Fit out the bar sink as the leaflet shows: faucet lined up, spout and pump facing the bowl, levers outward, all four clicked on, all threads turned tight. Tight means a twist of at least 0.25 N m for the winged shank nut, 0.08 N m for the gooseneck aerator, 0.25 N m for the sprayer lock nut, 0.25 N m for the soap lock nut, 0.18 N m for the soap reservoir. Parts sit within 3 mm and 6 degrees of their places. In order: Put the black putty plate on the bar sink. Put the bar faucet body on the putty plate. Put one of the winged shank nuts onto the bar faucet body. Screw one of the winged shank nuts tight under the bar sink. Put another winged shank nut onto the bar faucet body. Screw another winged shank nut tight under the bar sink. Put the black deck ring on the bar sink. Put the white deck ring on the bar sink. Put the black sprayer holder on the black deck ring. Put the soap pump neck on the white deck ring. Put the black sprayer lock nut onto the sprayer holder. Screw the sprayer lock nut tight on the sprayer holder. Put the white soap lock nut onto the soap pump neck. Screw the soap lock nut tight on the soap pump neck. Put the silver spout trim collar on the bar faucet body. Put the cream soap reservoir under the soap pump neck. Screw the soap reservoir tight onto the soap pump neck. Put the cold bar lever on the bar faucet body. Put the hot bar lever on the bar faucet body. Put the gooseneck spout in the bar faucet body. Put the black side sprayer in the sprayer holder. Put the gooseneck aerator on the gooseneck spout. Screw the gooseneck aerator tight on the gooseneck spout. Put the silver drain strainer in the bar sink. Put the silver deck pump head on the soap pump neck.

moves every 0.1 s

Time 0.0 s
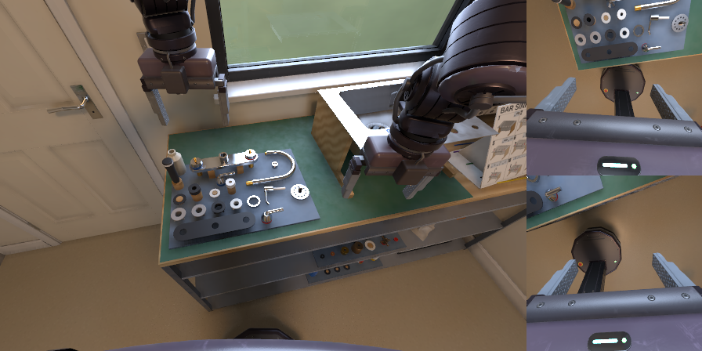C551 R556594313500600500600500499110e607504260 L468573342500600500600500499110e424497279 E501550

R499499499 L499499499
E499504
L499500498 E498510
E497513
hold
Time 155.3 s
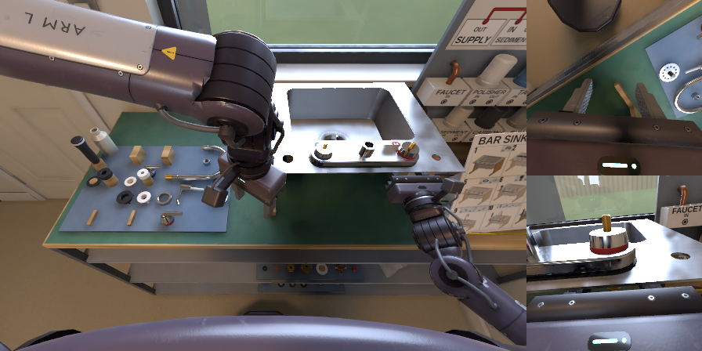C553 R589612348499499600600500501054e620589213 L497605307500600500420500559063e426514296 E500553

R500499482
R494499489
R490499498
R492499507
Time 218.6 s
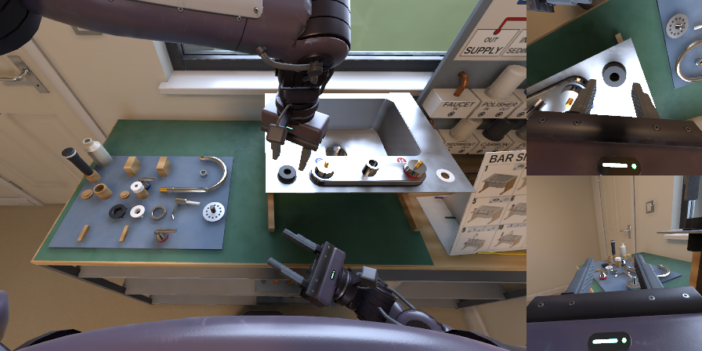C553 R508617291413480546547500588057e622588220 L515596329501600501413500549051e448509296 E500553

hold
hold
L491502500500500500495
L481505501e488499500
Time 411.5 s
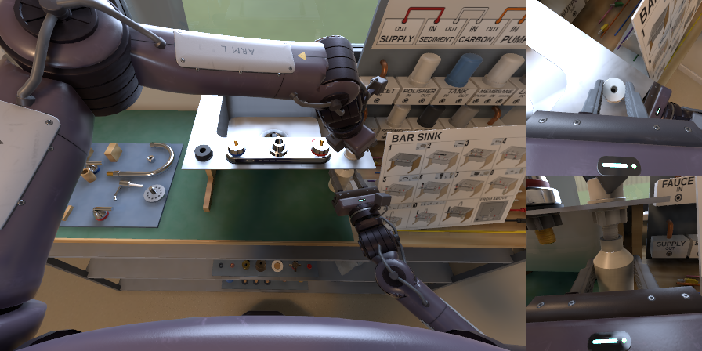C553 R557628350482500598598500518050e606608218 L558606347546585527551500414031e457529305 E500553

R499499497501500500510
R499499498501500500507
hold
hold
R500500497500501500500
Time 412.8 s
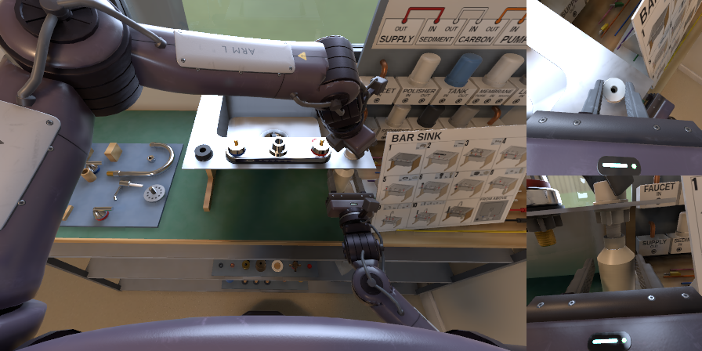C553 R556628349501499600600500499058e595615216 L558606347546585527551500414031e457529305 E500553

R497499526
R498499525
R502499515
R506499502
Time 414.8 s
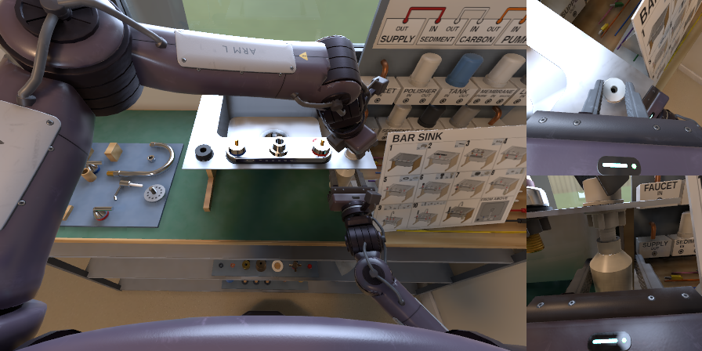C553 R558628350500500600600500500058e597615217 L559606347546585527551500414031e458529305 E500553

R496499483
R491499496
R492499510
R496499521
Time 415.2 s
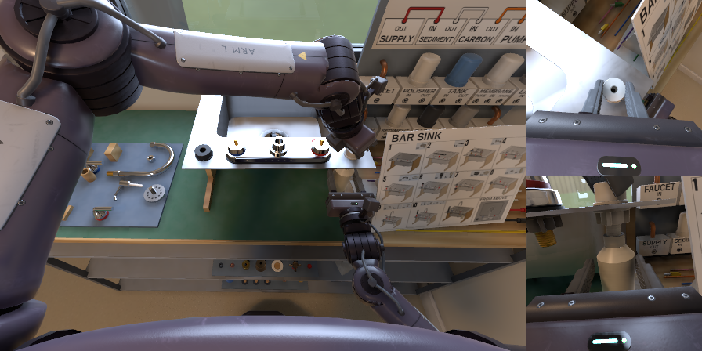C553 R556628348500499600600500500058e595615216 L558606347546585527551500414031e457529305 E500553

R497499526
R498499525
R502499515
R506499504
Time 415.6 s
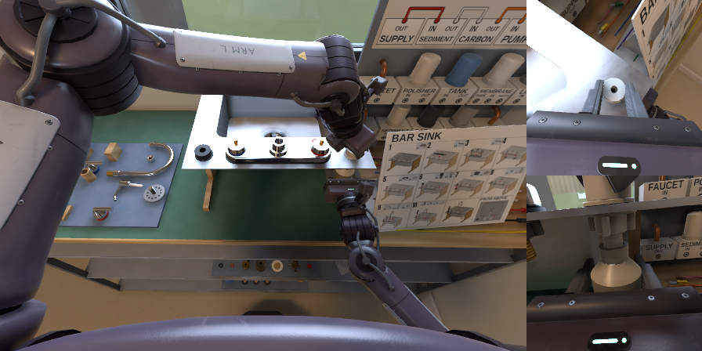C553 R557628358500499600600500500057e593618223 L558606347546585527551500414031e457529305 E500553

R506499499
hold
hold
R501499487
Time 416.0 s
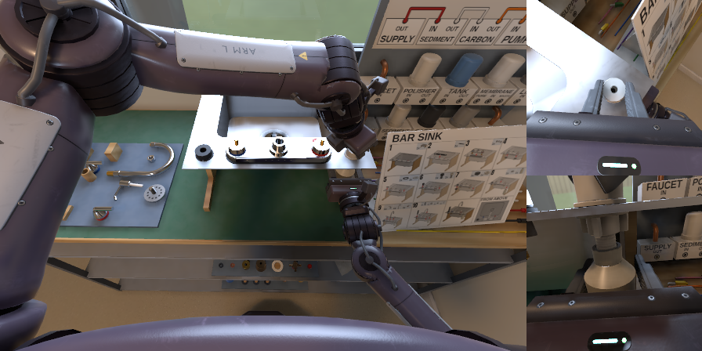C553 R558628359500499600600500500058e594618223 L559606347546585527551500414031e457529305 E500553

R501499475
R501499471e510489482
R500499473
R496499483
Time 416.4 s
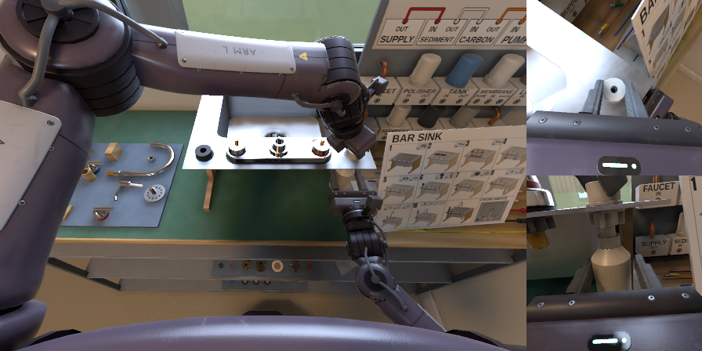C553 R558628348500499600600500500058e597614215 L559606347546585527551500414031e457529305 E500553

R492499495
R492499510
R496499522
R497499526
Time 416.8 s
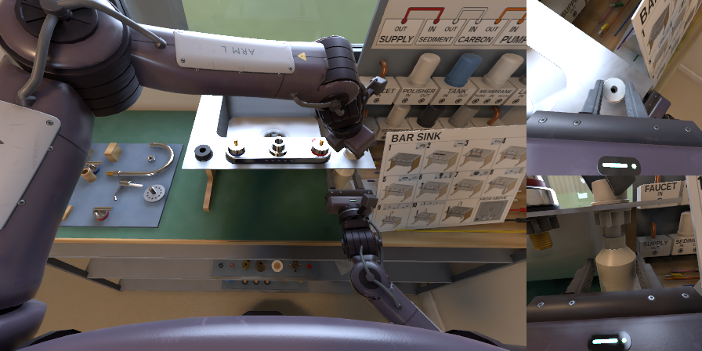C553 R556628350500499600600500500058e594616218 L558606347546585527551500414031e457529305 E500553

R498499524
R502499514
R507499502
R507499488
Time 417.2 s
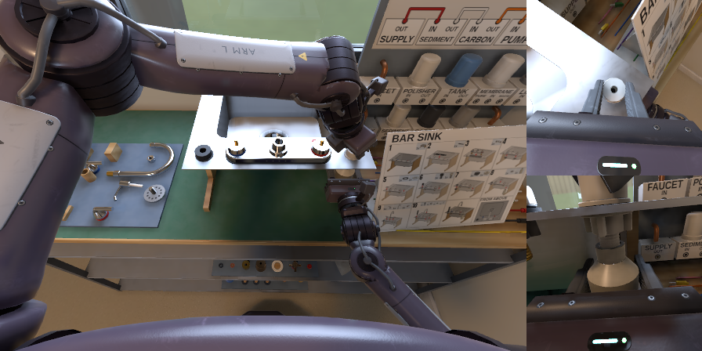C553 R558628358500499600600500500057e594618223 L558606347546585527551500414031e457529304 E500553

R502499477
R501499472
R500499473
R496499483
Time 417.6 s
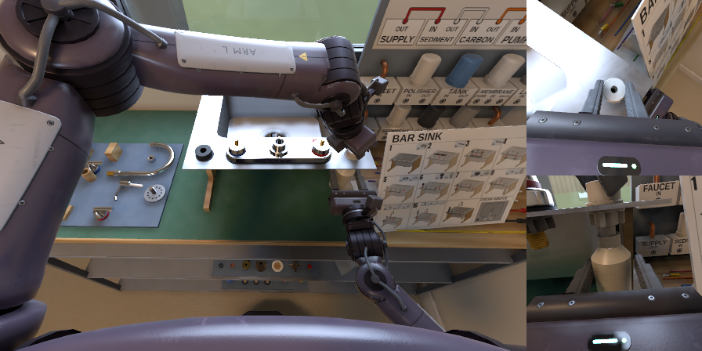C553 R558628348500499600600500500058e597614215 L559606347546585527551500414031e458529305 E500553

R491499495
R492498510
R496499521
R497499526
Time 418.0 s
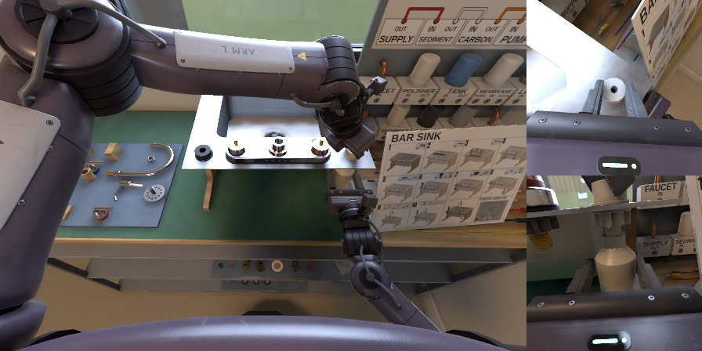C553 R556628352500499600600500500058e594617218 L558606347546585527551500414031e457529305 E500553

R498499524
R502499515
R507499502
R506499488e511493494
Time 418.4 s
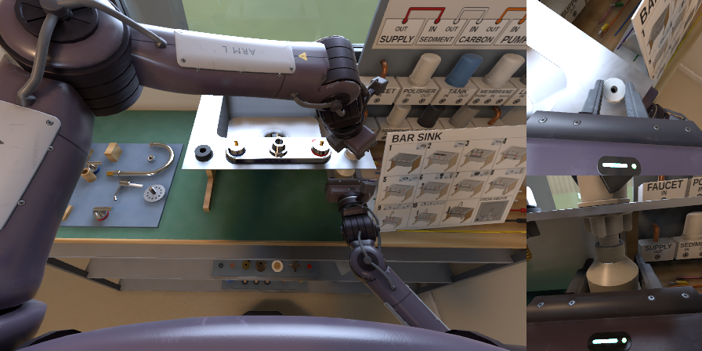C553 R558628358500499600600500500057e593618222 L558606347546585527551500414031e457529304 E500553

R502499477
R501499472
R500499473
R496499482
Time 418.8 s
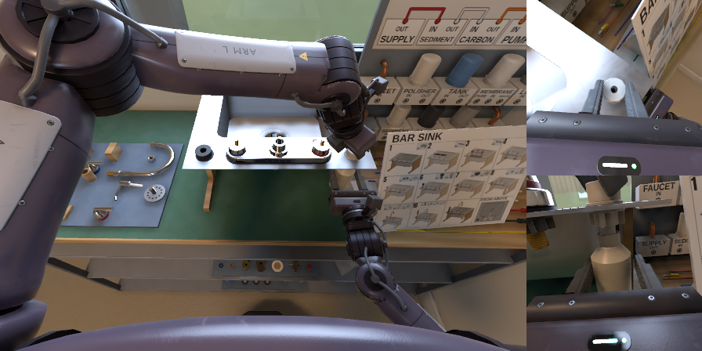C553 R558628348500499600600500500058e597614215 L559606347546585527551500414031e458529305 E500553

R491499495
R492499510
R496499521
R497499526
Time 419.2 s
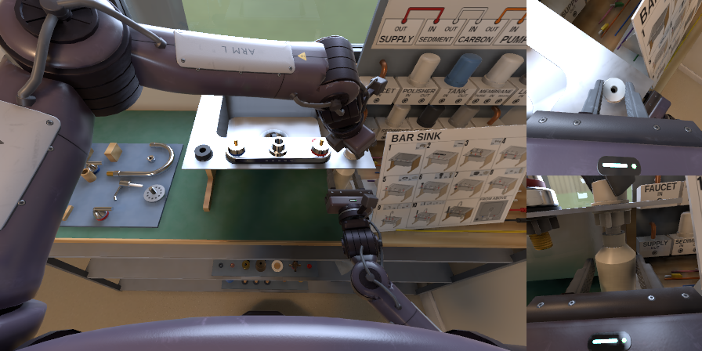C553 R556628352501499600600500499058e594616218 L558606347546585527551500414031e457529305 E500553

R498499525
R502499515
R506499502
R507499487
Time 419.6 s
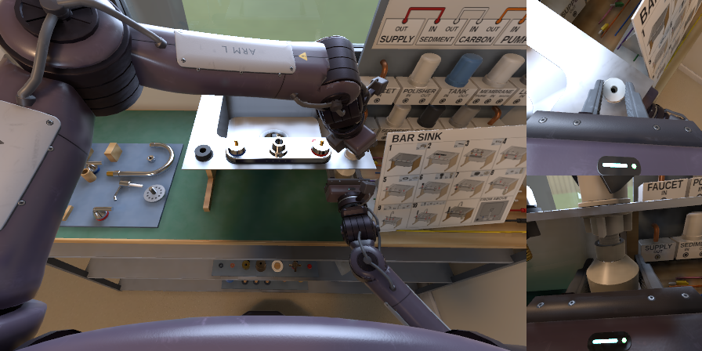C553 R558628358500499600600500500057e594618223 L558606347546585527551500414031e457529304 E500553

R502499476
R501499472
R501499474
R498499483
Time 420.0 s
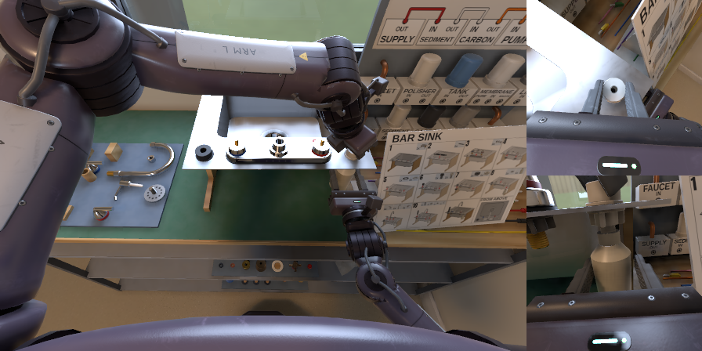C553 R558628348500500600600500500058e597614215 L559606347546585527551500414031e458529305 E500553

R496499494
hold
R498499499
hold
hold
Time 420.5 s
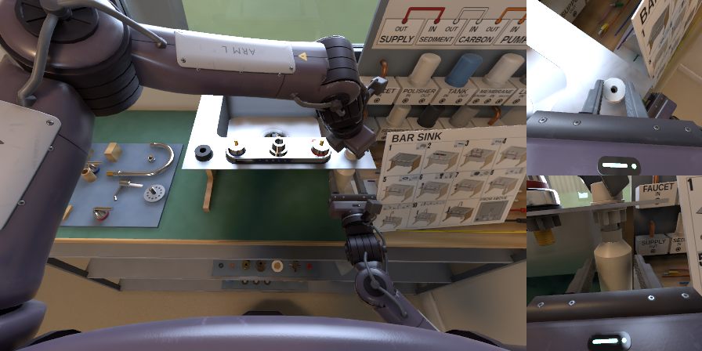C553 R557628347500499600600500500057e596614214 L558606347546585527551500414031e457529305 E500553

R500498501500504500500
R500498504500508500500
R500498505500509500500
R500498504500508500500
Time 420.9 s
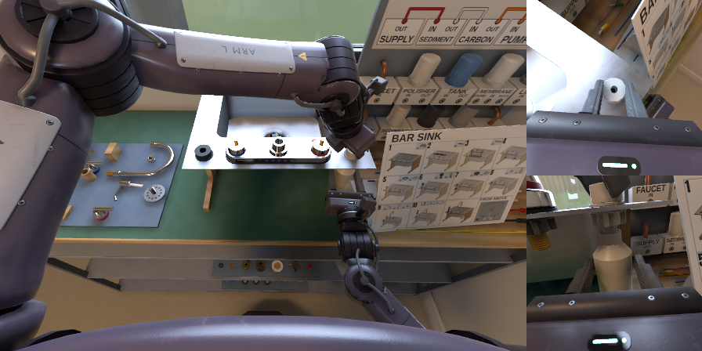C553 R558628348509499600600500491057e589618215 L558606347546585527551500414031e457529305 E500553

R500498501500505499500
R499498500
R499499499
hold
R499499498500500500496
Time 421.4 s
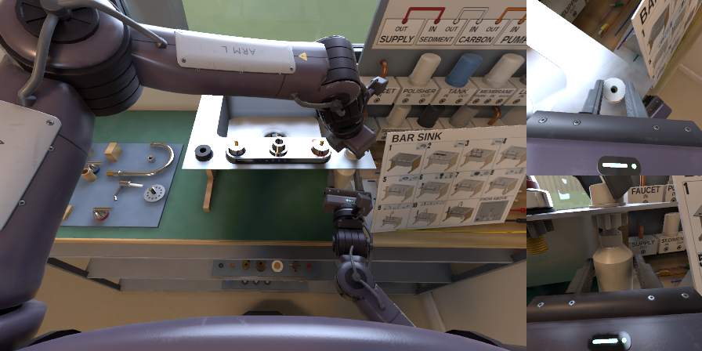C553 R558627349514500599599499486057e586620216 L558606347546585527551500414031e457529305 E500553

hold
R499499499
hold
R499499499500500500496
hold
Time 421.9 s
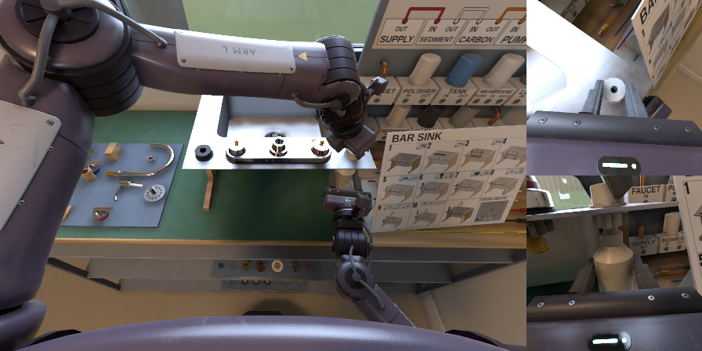C553 R558627349514500599599499486051e586620216 L559606347546585527551500414031e457529305 E500553

R499499499500500500496
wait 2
R499499499500496500500
R499499499500492500500
R499499499500491500500e523489503
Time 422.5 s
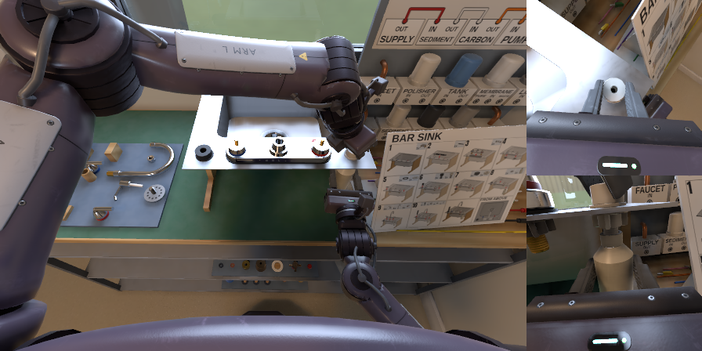C553 R558627349509500600600499491051e591618216 L559606347546585527551500414031e457529305 E500553

R499499499500491500500
R498499499500491500500
R498499499500491500500
R498499499500491500500
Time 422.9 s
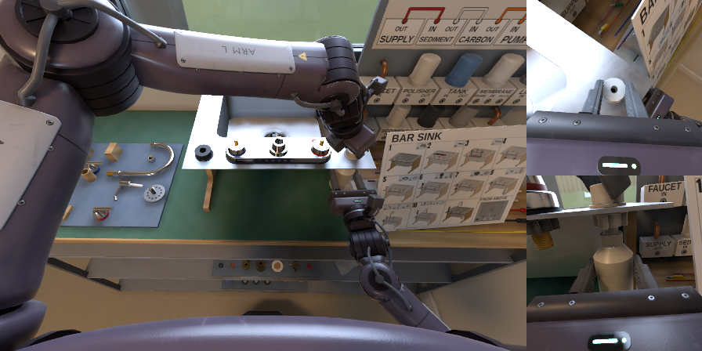C553 R557627349494500600600499506051e600612216 L558606347546585527551500414031e457529305 E500553

R498499499500492500500
R499499499500495500500
hold
R499499499
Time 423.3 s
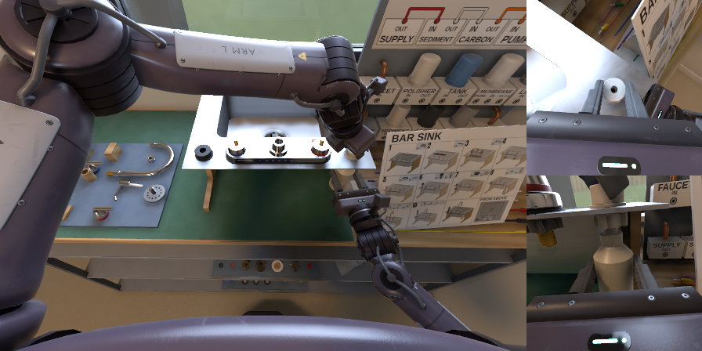C553 R557627349486500599599500514051e604609217 L558606347546585527551500414031e457529305 E500553

hold
R499499499500500500510
R499499499500500500506
hold
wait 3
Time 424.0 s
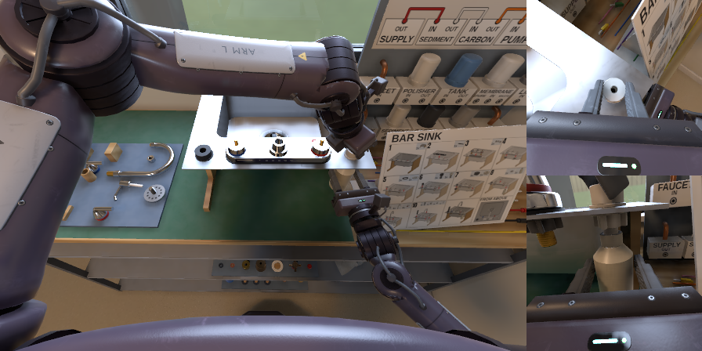C553 R557627349486500599599500514057e604609217 L558606347546585527551500414031e457529305 E500553

R499499498500501500500
R499499496500504500500
R500500494500507500500
R500500493501509500500
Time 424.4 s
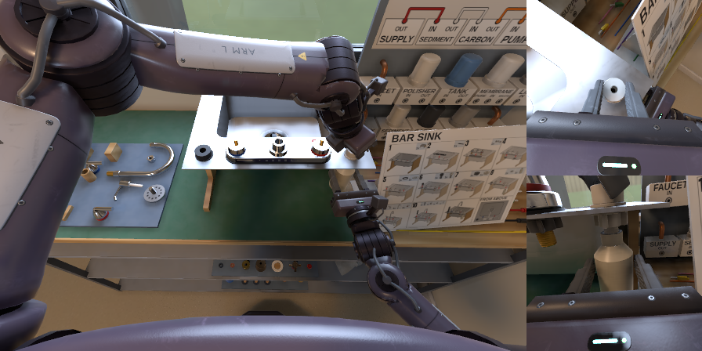C553 R557628348491500600600500509057e601611216 L558606347546585527551500414031e457529305 E500553

R500500494501509500500
R497500496500505500500
R495499500
R496499510
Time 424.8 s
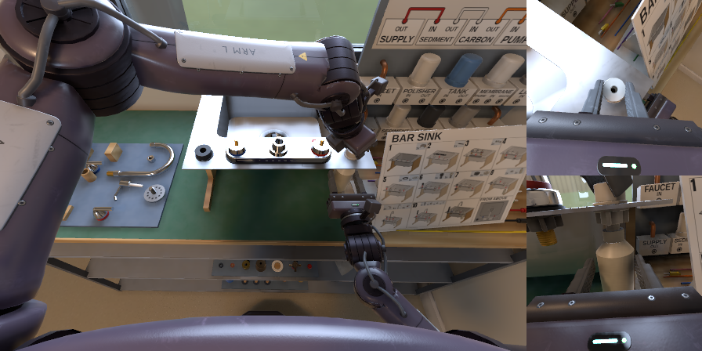C553 R557628347500499600600500500057e596614214 L558606347546585527551500414031e457529305 E500553

R497499521500500500500
R497499526
R498499525
R502499515
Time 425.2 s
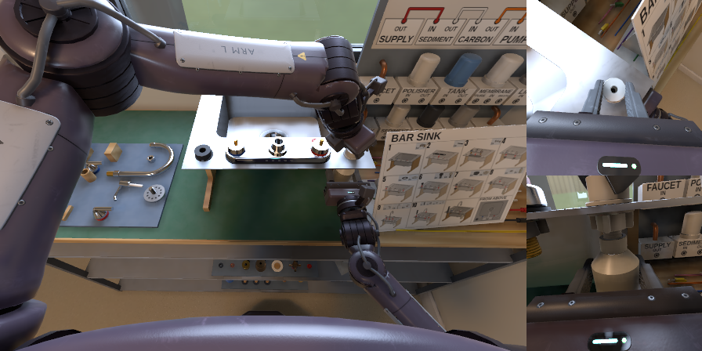C553 R556628357500499600600500500057e592618222 L558606347546585527551500414031e457529305 E500553

R506499503
R506499488 L499500498500501500500
R502499477
R501499472
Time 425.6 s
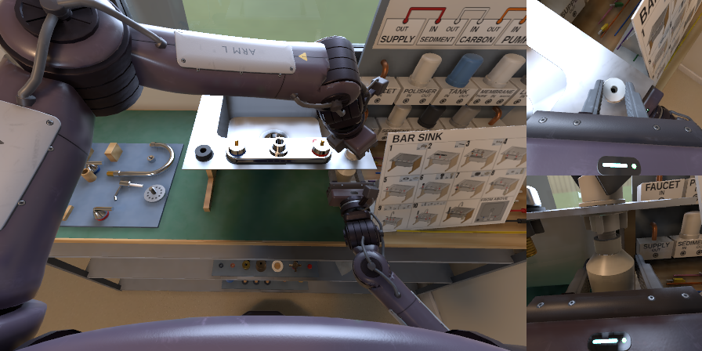C553 R558628355500500600600500500057e595616219 L559606346546585527550500414031e457529304 E500553

R500499471e510489483
R496499481
R492499494
R492499509 L499500498
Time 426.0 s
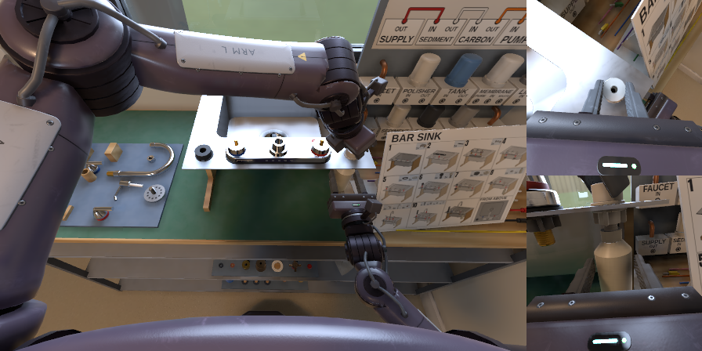C553 R557628347500500600600500500057e596614215 L558606347546585527550500414031e457529305 E500553

R496499522
R497499527
R498499525
R502499515
